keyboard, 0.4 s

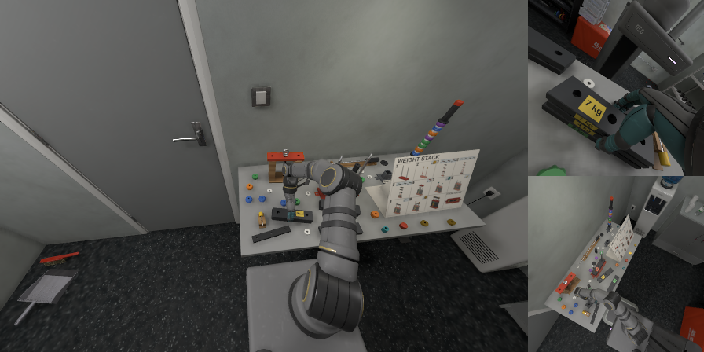R 134 750 423, 12 99 -3, -19 0 -98, 56, tips 12 5 105, 18 73 106, 4 74 105. Base. Camera 790, 0 75 66, 100 0 0

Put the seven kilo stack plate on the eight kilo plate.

> x10 thumb 0 9 0 index 0 2 0 middle 0 -1 0
